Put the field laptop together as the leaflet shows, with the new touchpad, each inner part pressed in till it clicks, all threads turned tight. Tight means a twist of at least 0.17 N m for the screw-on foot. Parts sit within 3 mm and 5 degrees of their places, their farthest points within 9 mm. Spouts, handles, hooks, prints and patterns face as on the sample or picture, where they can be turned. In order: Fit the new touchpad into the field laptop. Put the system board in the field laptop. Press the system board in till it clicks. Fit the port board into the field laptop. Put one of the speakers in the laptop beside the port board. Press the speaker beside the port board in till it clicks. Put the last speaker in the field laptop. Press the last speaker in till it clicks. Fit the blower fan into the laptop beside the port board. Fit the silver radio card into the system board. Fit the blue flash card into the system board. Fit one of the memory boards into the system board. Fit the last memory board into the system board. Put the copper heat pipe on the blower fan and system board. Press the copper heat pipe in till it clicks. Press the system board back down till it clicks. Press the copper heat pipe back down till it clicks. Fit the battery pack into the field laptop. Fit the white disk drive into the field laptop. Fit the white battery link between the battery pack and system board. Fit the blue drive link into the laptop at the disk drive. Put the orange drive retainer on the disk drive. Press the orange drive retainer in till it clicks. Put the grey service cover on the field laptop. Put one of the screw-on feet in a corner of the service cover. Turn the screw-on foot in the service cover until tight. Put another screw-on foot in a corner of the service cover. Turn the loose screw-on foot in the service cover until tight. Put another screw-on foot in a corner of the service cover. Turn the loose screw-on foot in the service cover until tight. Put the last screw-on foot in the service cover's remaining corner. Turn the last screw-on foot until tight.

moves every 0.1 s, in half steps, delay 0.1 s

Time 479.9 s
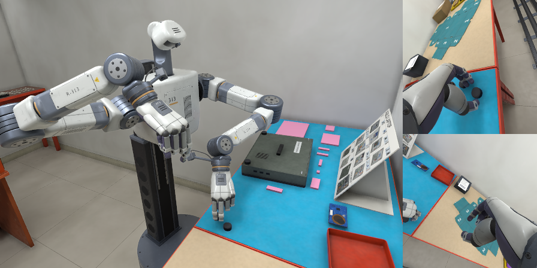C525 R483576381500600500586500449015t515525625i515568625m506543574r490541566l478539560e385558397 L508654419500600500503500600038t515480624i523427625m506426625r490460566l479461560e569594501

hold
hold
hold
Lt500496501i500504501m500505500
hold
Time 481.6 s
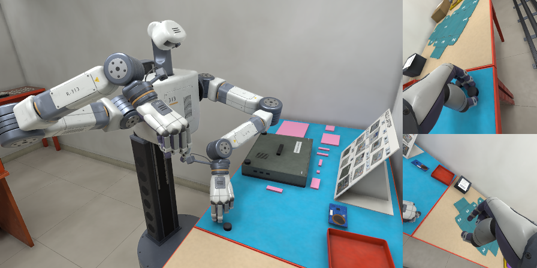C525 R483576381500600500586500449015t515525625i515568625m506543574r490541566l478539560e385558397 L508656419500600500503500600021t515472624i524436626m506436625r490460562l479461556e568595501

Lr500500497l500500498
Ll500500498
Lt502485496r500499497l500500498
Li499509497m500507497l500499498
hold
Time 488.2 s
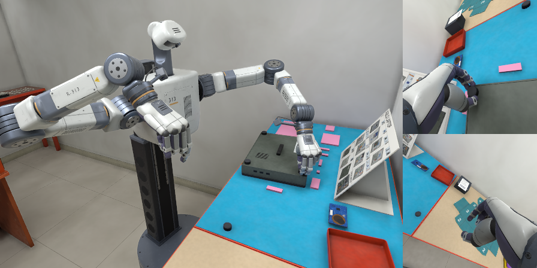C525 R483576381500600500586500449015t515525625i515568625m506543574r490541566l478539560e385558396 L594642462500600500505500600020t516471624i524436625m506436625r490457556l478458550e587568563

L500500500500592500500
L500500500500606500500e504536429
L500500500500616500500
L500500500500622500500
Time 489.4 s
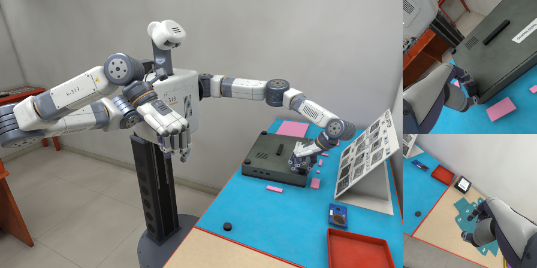C525 R483576381500600500586500449015t515525625i515568625m506543574r490541566l478539560e385558396 L594642461499600500572500431020t517471624i524436625m506437625r490457556l478458550e578578512

hold
L503500501
hold
Lt499484495i498511497
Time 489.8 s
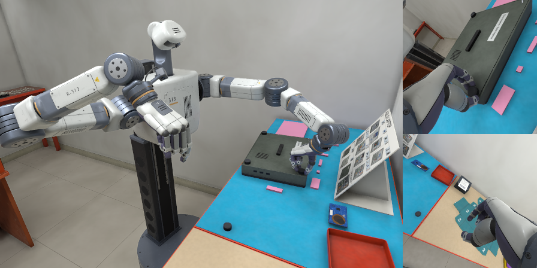C525 R483576381500600500586500449015t515525625i515568625m506543574r490541566l478539560e385558396 L594642461500600500553500415020t517471624i524435625m506437625r490457556l478458550e577577511

Lt499492498i499505499m500503499
L502502499t501500500i501500500m500501500
L502504499500498500500t500502500i500498500m500498500
L502504499500496500500t500504500i500496500m500496500
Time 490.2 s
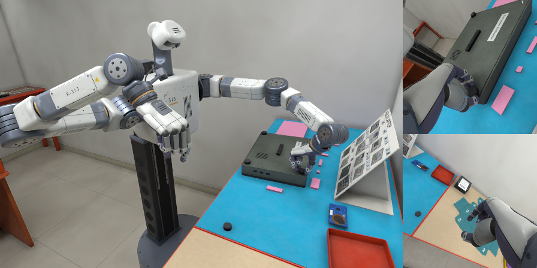C525 R483576381500600500586500449015t515525625i515568625m506543574r490541566l478539560e385558396 L594642461500600500553500415023t517472625i525434626m506435625r490457556l478458550e577577511

L503502501500472500500t499507500i499493500m500492500r500501502l500501501
L503502501500432500500t499506500m500492500r500503503l501502505e510510522
L502500504500398500500t499504500m500495500r500501505l500502504
L501500502500384500500t499501500i500499500m500499500r500501503l501502506e530508563
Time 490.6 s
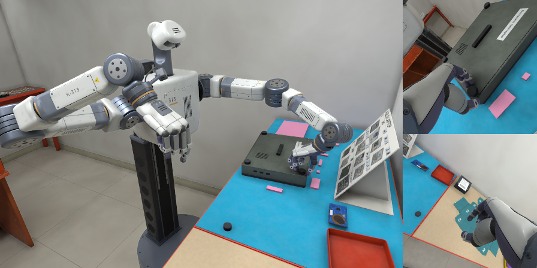C525 R483576381500600500586500449015t515525625i515568625m506543574r490541566l478539560e385558396 L594642461501600500575500433036t516478624i524428626m506427625r490459558l478460553e578578512

L501500502500382500500t499500500r500499505
L500500500500382500500r500501505l501501504e536498602
L498500501498382501500r500501505
L498500501498382501500e529492621
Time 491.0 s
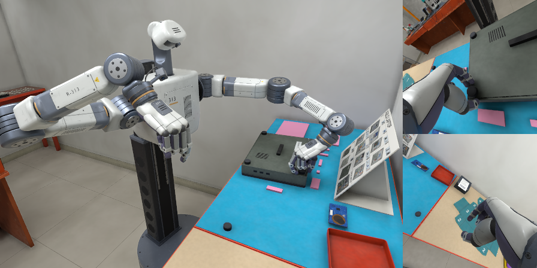C525 R483576381500600500586500449015t515525625i515568625m506543574r490541566l478539560e385558396 L594642461501600501599499515036t516479624i524427626m506427625r490460565l479461559e585579532

L499500503498382501500
L499500503498382501500e513478619
L498500501497386499500
L498500501497392499500
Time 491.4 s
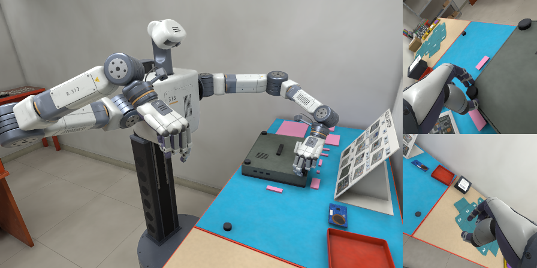C525 R483576382500600500586500449015t515525625i515568625m506543574r490541566l478539560e385558396 L594642462500600501560499580036t516479624i524428626m506427625r490460566l479461559e588576554

L497500499497402499500e494450557
L497500499498414501500
L497500499500424500500
L498500501498434501500
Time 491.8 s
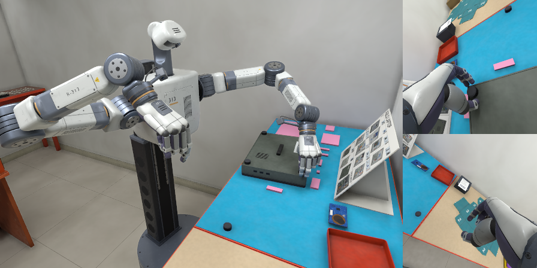C525 R483576381500600500586500449015t515525625i515568625m506543574r490541566l478539560e385558396 L594642461500600501505499600038t515479624i524427626m507425626r490460566l479461559e587566561

L498500501500440500500m500504499e496468500
L499500503501438502500e501508506
L501500502501430502500m499506499e504530505
L503502501500416500500m499507498
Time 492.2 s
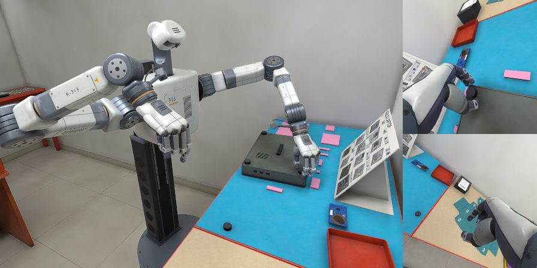C525 R483576381500600500586500449015t515525625i515568625m506543574r490541566l478539560e385558396 L593642461499600500464499593038t515479624i524427626m507424626r490460566l479461559e586564562

L502500499502402499500m499507498
L499500498502390499500m500505498
L501500497500384500500i499502499m500501500e502506414
L501500497499382498500m500498501
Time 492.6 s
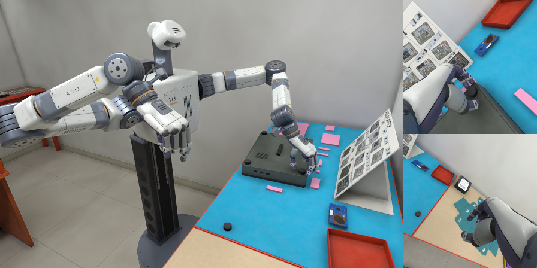C525 R483576381500600500586500449015t515525625i515568625m506543574r490541566l478539560e385558396 L593642462499600500418499558035t515479624i524427626m506431624r490460566l479461559e587567556

L501500497502380499500m500497501e491504388
L499502498502378499500
L499500498503380501500
L500500500503380501500e478526405
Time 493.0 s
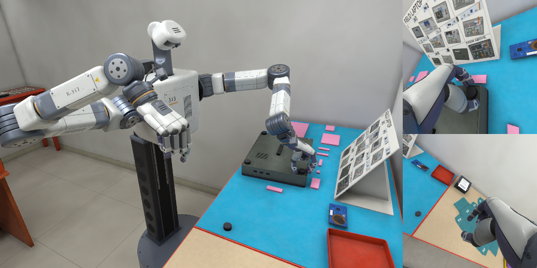C525 R483576381500600500586500449015t515525625i515568625m506543574r490541566l478539560e385558396 L594642461500600498401500483036t515479624i523428625m506428625r490460566l479461559e586568537

L498502501503380501500e473518409
L498502501503380501500e467488414
L497500499503382501500e464476422
L499498498501394502500e468478437
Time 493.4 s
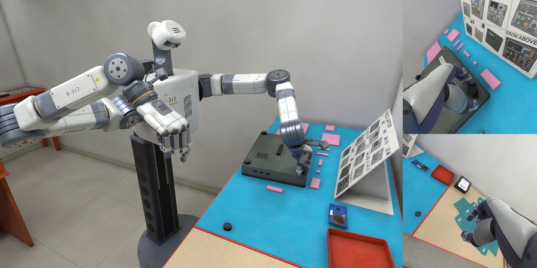C525 R483576381500600500586500449015t515525625i515568625m506543574r490541566l478539560e385558396 L594642461500600500451500413036t515479624i523428625m506428625r490460566l479461559e580569517

L501498497500434500500
hold
L501502502500496500500
hold
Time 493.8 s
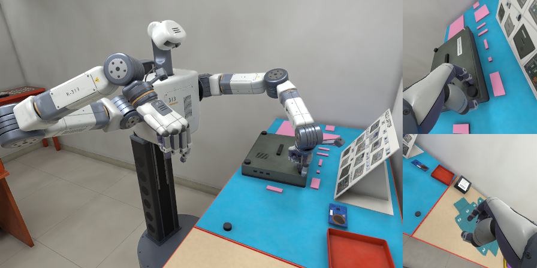C525 R483576381500600500586500449015t515525625i515568625m506543574r490541566l478539560e385558396 L594642461501600500479500402036t515479624i523428625m506428625r490460566l479461559e578568512

Lt500497500i500501500m500502500
L500500500t500495500i500503500m500505500
L500500504t500495500
L501500506500502500500t500495500i500503500m500505500
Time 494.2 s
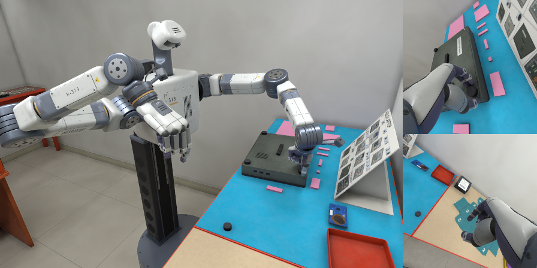C525 R483576381500600500586500449015t515525625i515568625m506543574r490541566l478539560e385558396 L594642461500600500478500402029t515475624i523430625m506432625r490460566l479461559e578568512

Lt500496500i500503500m500505500
L501500502500502500500t500500499i500503500
L501500502500504500500t500500499i500503500m500505500
L501500502500524500500i500503501m501500500
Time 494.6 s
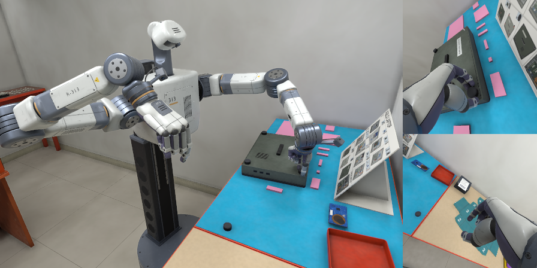C525 R483576381500600500586500449015t515525625i515568625m506543574r490541566l478539560e385558396 L594642462501600500477500403025t515475624i523434625m506436625r490460566l479461559e578568513

L500500500500550500500i500503500
L500500500500580500500t499500500i500504500e511472530
L500500500500602500500i500505500
L500500500500614500500t499496500i500501500m499502500e518458560
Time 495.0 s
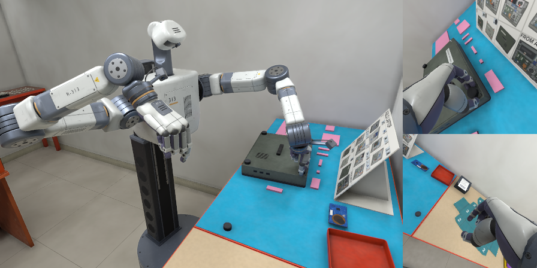C525 R483576381500600500586500449015t515525625i515568625m506543574r490541566l478539560e385558396 L594642462500600500436500423025t516476624i523437626m507436625r490460566l479461559e580564519

L500500500500620500500t500489498i500504498m499505498r500499498l500499498
L499502498500622500500t501483496i499507497m499508497r500500497l501500497e520470581
L501500497500624500500i499509497l501500497
L500500500499624503500t500484495i499510497m500508497r500500497l501499497
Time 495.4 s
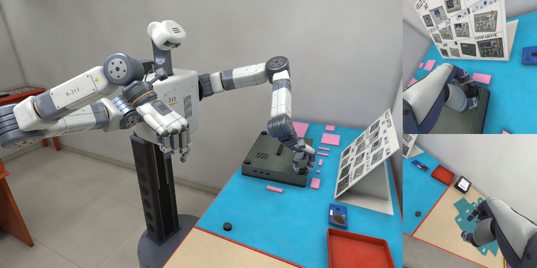C525 R483576381500600500586500449015t515525625i515568625m506543574r490541566l478539560e385558396 L594642462500600500401500483021t516473624i524437625m506438625r490460564l479461557e583559529

L500500500498624501500t500485496r500500497l500500497e520512620
L500500500498622501500r500500497l500500498
L499500498498618501500r500500497l500500498
L498500501500610500500
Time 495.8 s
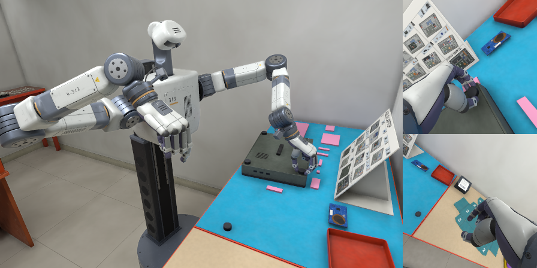C525 R483576381500600500586500449015t515525625i515568625m506543574r490541566l478539560e385558396 L594642461499600500426499568020t516473624i524437625m506438625r490460560l479461554e586560554

L498500501498594501500r500499497l500499498e499510548
L498500501498578501500e501518532
L498500501499562503500e503526521
L500500500498554501500t501485496i498510497r499499499l500499499
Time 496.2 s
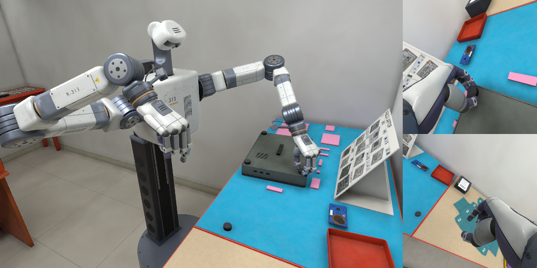C525 R483576381500600500586500449015t515525625i515568625m506543574r490541566l478539560e385558396 L594642461500600500469500595020t515472624i525437625m506438625r491459557l479460552e586561560

L500500500499550503500
L500500500501556502500
L498500501501562502500r500499499l500499500
L498500501500574500500e505540482
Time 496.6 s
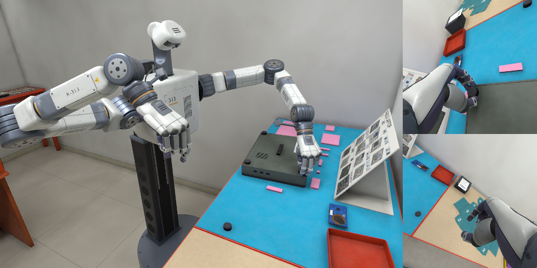C525 R483576381500600500586500449015t515525625i515568625m506543574r490541566l478539560e385558396 L594642461500600500504500600020t515472624i524437625m506438625r490458557l478459551e587566562

L498500501500586500500
L498500501500600500500
L499500503500612500500e502538420
L499500503500622500500
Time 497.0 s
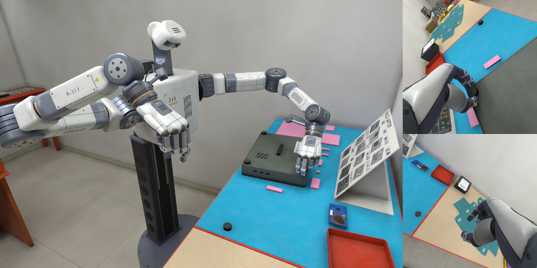C525 R483576381500600500586500449015t515525625i515568625m506543574r490541566l478539560e385558396 L594642461500600500558500581020t515472624i524437625m506438625r490458556l478458551e588575556

L499500503500624500500
L499500503500624500500e480510374
L499500503502624499500
L499500503502626499500
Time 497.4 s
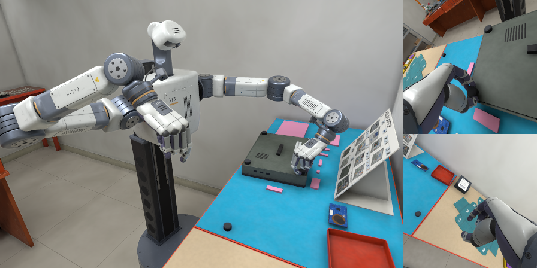C525 R483575381500600500586500449015t515525625i515568625m506543574r490541566l478539560e385558396 L594642461500600500599500513020t515472624i524437625m506438625r490458556l478458551e586580535

L500500504502624499500e463496400
L502500504502624499500
L502500504500622500500
L501500502500594500500e485480465
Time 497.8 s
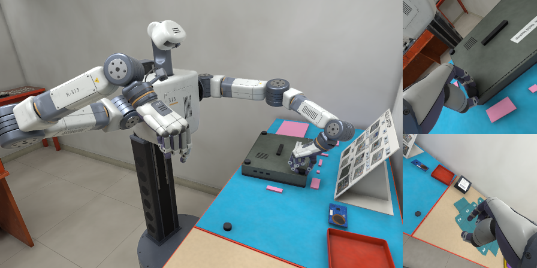C525 R483576381500600500586500449015t515525625i515568625m506543574r490541566l478539560e385558396 L594642462500600500577500436020t515473624i524438625m506438625r490458556l478458551e580579516

L501500502500550500500
L501500502502516499500
hold
hold
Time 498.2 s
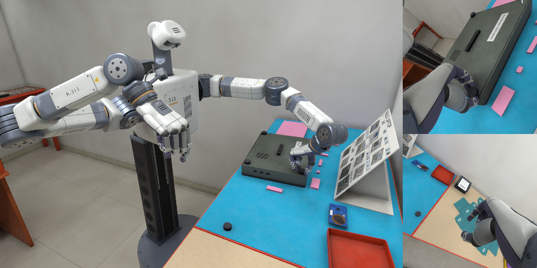C525 R483576381500600500586500449015t515525625i515568625m506543574r490541566l478539560e385558396 L594642462500600500552500415020t516473624i524438625m506438625r490458556l478458551e577576511

L501500502500498500500t501488497i499506498m500505498
Lt500497499i500502499m500501499
L503500501500496500500t500501500i500499500m500499500
L503500501500488500500t500503500i500497500m500497500
L500500500500452500500t500505500i500493500m500493500r500500501
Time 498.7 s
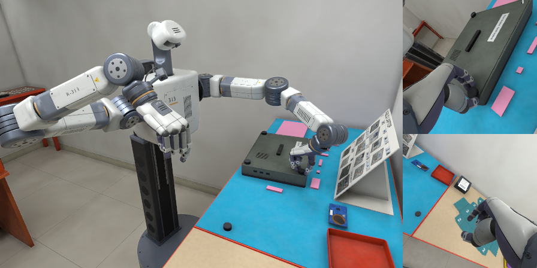C525 R483576381500600500586500449015t515525625i515568625m506543574r490541566l478539560e385558396 L594642462501600500553500415023t515475624i524437625m506437625r490458556l478458551e578576511

L500500500498414501500t500507500i500491500m500490500r500502503l500500503
L500500500498390501500t500503500r500502506l501502505
L502500499500386500500m500496500r500501504l501503504e529506570
L499500498501384502500t500498500l501502504
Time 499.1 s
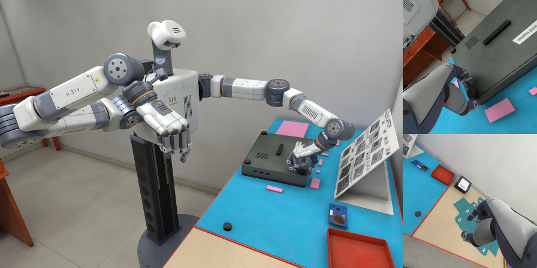C525 R483576381500600500586500449015t515525625i515568625m506543574r490541566l478539560e385558396 L594642462501600501593499465038t515480624i524428625m506427625r490460561l479460555e581580520

L499500498498384501500r500500502l500501504
L500500500498384501500t500499500l500500503e531496620
L500500500498382501500r500500502
L500500500498384501500i499500500r500500502e515482620
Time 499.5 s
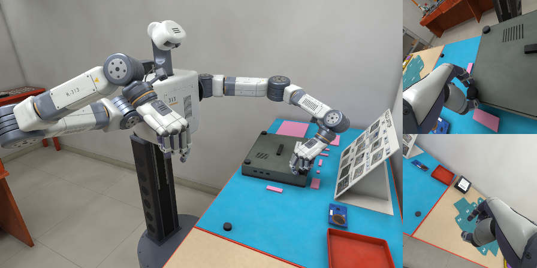C525 R483576381500600500586500449015t515525625i515568625m506543574r490541566l478539560e385559396 L594642462501600501592499539036t515479624i524428625m506427625r490460563l478461559e587579540

L499500498498384501500r500500502
L500500500498388501500r500500502
L499500498498394501500e496456576
L499498498497406499500
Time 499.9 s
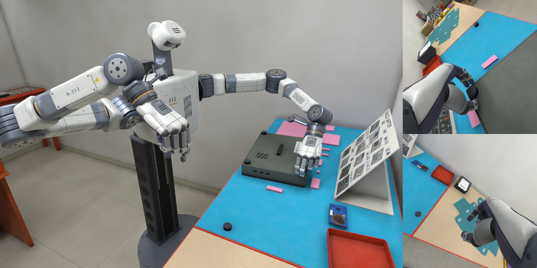C525 R483576381500600500586500449015t515525625i515568625m506543574r490541566l478539560e385558396 L594642462499600501540499591036t515479624i523427625m506427625r490460566l478461559e588574558

L497498499497418499500
L497500499498428501500
L498500501500434500500e494452501
L498500501500436500500e497480499
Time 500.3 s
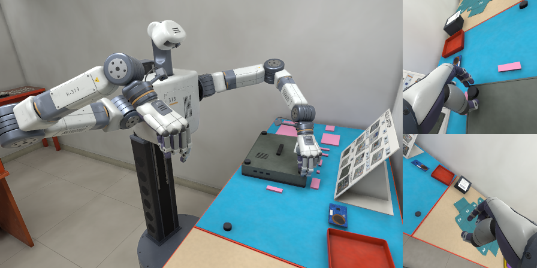C525 R483576381500600500586500449015t515525625i515568625m506543574r490541566l478539560e385558396 L594642462500600500492500600036t515479624i523427625m506427625r490460566l478461559e586563561

L500500500500434500500e501508502
L500502500500424500500e504532500
L502500499500410500500e506538484
L502500499500396500500
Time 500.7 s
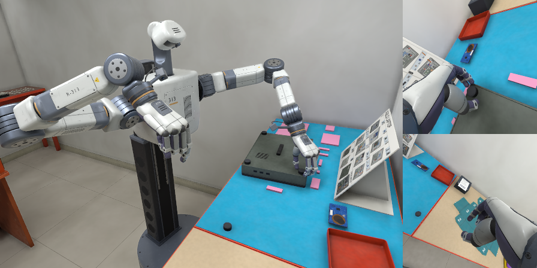C525 R483576382500600500586500449015t515525625i515568625m506543574r490541566l478539560e385558396 L594642462499600500446499584036t515479624i523428625m506427625r490460566l478461559e587567561

L504500498500388500500
L502500499502384499500e501508408
L502500499502382499500
L500500500502382499500e491506395
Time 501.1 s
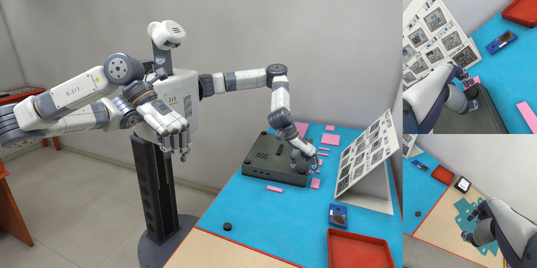C525 R483576381500600500586500449015t515525625i515568625m506543574r490541566l478539560e385558396 L594642462499600499403499525036t515479624i523428625m506427625r490460566l479461559e588570547

L498502501502382499500e485504395
L498500501502382499500e479504398
L498500501503382501500
L498502501503384501500e472502412
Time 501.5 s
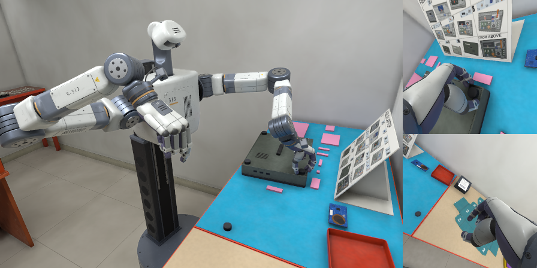C525 R483576381500600500586500449015t515525625i515568625m506543574r490541566l478539560e385558396 L594642462500600499409500458036t515479624i523428625m506427625r490460566l479461559e585571532

L498502501503384501500e468482416
L498500501502400499500e469470429
L499500498500438500500
hold
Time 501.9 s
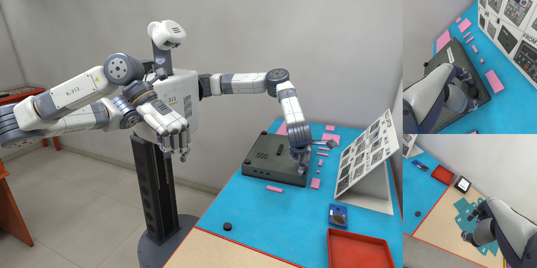C525 R483576381500600500586500449015t515525625i515568625m506543574r490541566l478539560e385558396 L594642462501600500458500409036t515479624i523428625m506427625r490460566l479461559e580569517

hold
hold
L500498500t500497500i500502500m500503500
L500498500500502500500t500495500i500504500m500504500
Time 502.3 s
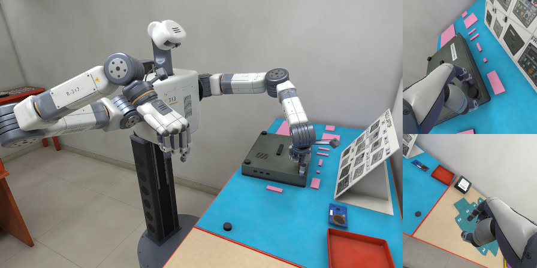C525 R483576381500600500586500449015t515525625i515568625m506543574r490541566l478539560e385558396 L594642462500600500462500407035t515478624i523428625m506428625r490460566l479461559e579569515

hold
L500500500500502500500t500496500i500504500m500504500
L500500500500504500500t500501500i500504500m500504500
L500500500500508500500m500504500
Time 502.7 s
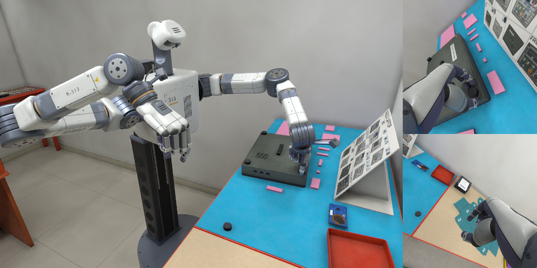C525 R483576381500600500586500449015t515525625i515568625m506543574r490541566l478539560e385558396 L594642462501600500461500408027t515475624i523432625m506432625r490460566l479461559e579568516

L501500502500530500500i500504500m500504500
L500500500500556500500i500504500m500504500
L502500499500584500500m500504500e512468538
L500500500500602500500i500504500m500504500
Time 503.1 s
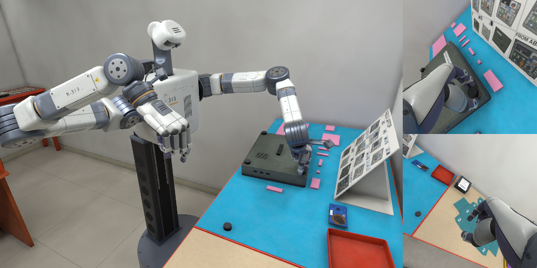C525 R483576381500600500586500449015t515525625i515568625m506543574r490541566l478539560e385558396 L594642462500600500439500420024t515476624i523436625m506437625r490460566l479461559e580567518

L502500499500612500500t501494499i500502499m500501499
L499500498500618500500t501487497i499504498m500503498r500500497l500500498e521474583
L499500498500618500500t501482495i499507497m500506497l501500497e518474590
L499498498498620501500t501484496r500500497
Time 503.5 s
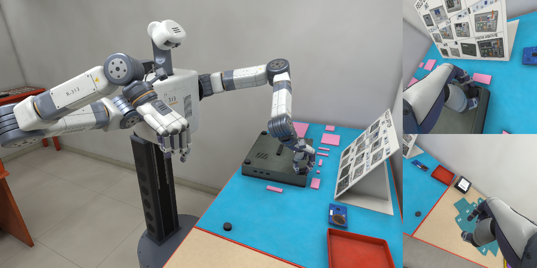C525 R483576381500600500586500449015t515525625i515568625m506543574r490541566l478539560e385558396 L594642462500600500402500483021t515474624i523437625m506438624r490460564l478461558e584561530

L500498500498620501500t501487497i499507498r500500497l501499498e513492605
L499498498498620501500t501486497i499508498m500507497r500500497l501499498e512516606
L499500498500616500500t501485496l500500498
L498500501500608500500r500500497l500500498
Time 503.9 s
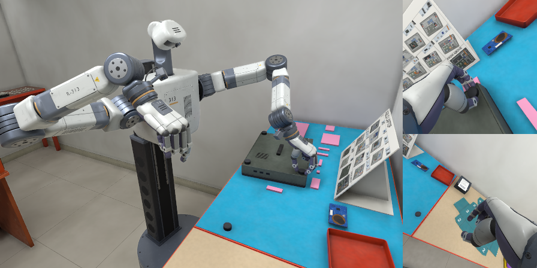C525 R483576381500600500586500449015t515525625i515568625m506543574r490541566l478539560e385558396 L594642461500600500418500558020t515473624i524437625m506438625r490460561l479460555e586560549

L498498501498594501500l500500498e499514553
L498500501498582501500
L500500500499566503500i498509497m499508497r500499498l500499498
L500498500498558501500
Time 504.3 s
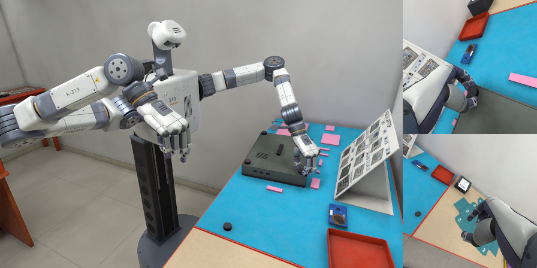C525 R483576381500600500586500449015t515525625i515568625m506543574r490541566l478539560e385558396 L594642461500600500471500596020t515472624i524437625m506437625r490460558l479460553e586562561

L500498500498552501500
L500498500500554500500m500508497r499499499l500499499
L500498500501560502500
L500498500501568502500t500488497m501507498r500499499
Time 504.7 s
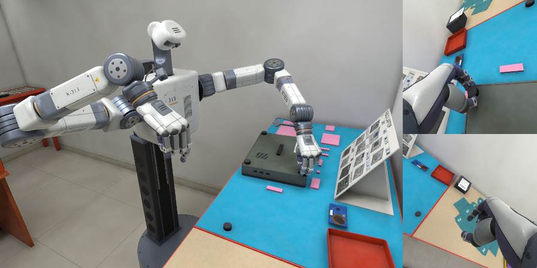C525 R483576381500600500586500449015t515525625i515568625m506543574r490541566l478539560e385558396 L594642461500600500507500600020t516472624i523437625m505438625r490458557l478458551e587568562

L498498501500582500500t500486496m500508497r500498499
L498500501500594500500
L498500501500608500500e503538427
L498500501500616500500t500488497m500507497
